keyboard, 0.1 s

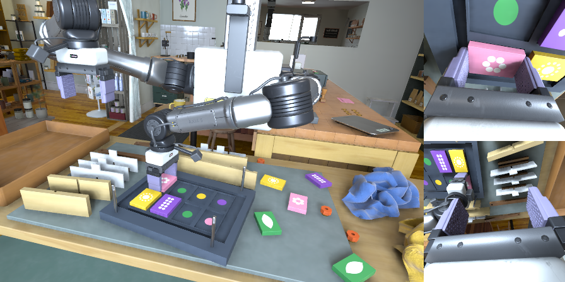R -284 142 581, 0 100 0, -98 0 21, 94. L -122 399 635, 0 100 0, -38 0 -93, 72. Base. Camera 454, 2 39 92, 100 -6 0

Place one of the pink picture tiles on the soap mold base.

L> f1 z15
